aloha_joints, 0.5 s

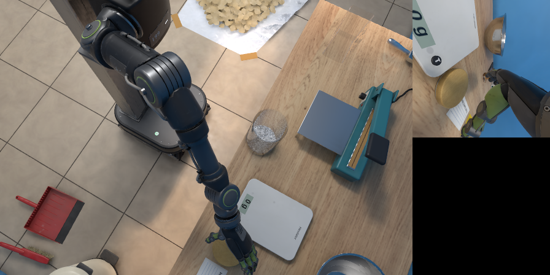R joints 123 10 -21 75 91 12 -124, 602 -449 87, -5 -68 -73, 100 -4 -4, 83, tips 16 -17 107, 25 115 100, 7 117 105, -12 117 100, -32 110 81. Torso joints 716. Camera 502 -416 981, -13 24 -96, 87 49 1
[2.142, 0.175, -0.374, 1.316, 1.591, 0.207, -2.172, 1.00, 0.016, -0.017, 0.107, 0.025, 0.115, 0.100, 0.007, 0.117, 0.105, -0.012, 0.117, 0.100, -0.032, 0.110, 0.081, 0.716]

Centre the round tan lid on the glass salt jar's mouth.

[2.132, 0.198, -0.373, 1.300, 1.581, 0.164, -2.112, 1.00, 0.016, -0.018, 0.107, 0.025, 0.115, 0.101, 0.007, 0.117, 0.105, -0.012, 0.117, 0.100, -0.033, 0.110, 0.080, 0.716]
